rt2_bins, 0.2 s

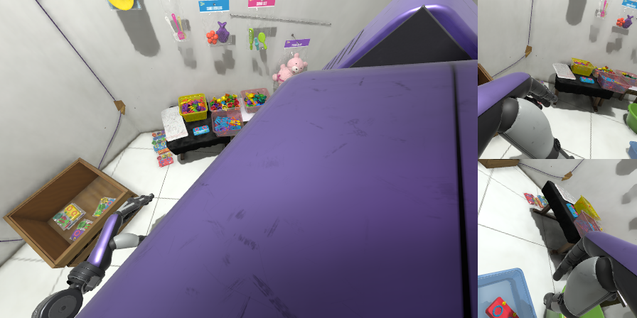R 323 -535 228, 10 -20 -98, 99 -5 11, 18, tips 26 51 218, 27 115 220, 11 76 130, -17 70 115, -38 68 104. L 587 28 349, -26 -71 -65, -91 40 -8, 168, tips 26 18 216, 37 -182 218, 7 -183 219, -22 -184 213, -49 -181 180. Camera 209 -57 1093, 28 -43 -86, -83 -56 1

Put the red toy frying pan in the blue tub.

0 142 112 160 120 118 139 251 128 134 128 129 120 128 128 128 128 128 128 128 128 128 128 128 128 128 128 128 128 0 128 128 128 128 128 128 128 128 128 128 128 128 128 128 128
